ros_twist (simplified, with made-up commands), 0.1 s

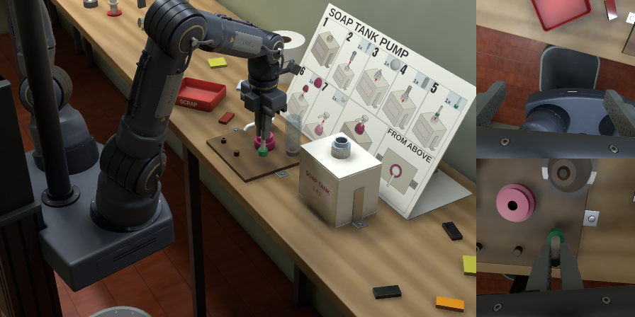R 398 -227 96, 0 0 -100, 1 -100 0, 9. L 351 138 298, 0 0 -100, 0 -100 0, 110. Base. Camera -569 -1365 1024, 51 65 -56, 78 -62 -1

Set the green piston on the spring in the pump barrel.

right_twist: {linear: {x: 0.008, y: -0.046, z: 0.216}, angular: {x: 0.00, y: 0.00, z: 0.00}}
right_gripper: {position: 0.000}
left_twist: {linear: {x: 0.000, y: 0.000, z: 0.000}, angular: {x: 0.00, y: 0.00, z: 0.00}}
left_gripper: {position: 0.110}
cmd_vel: {linear: {x: 0.000, y: 0.000}, angular: {z: 0.00}}
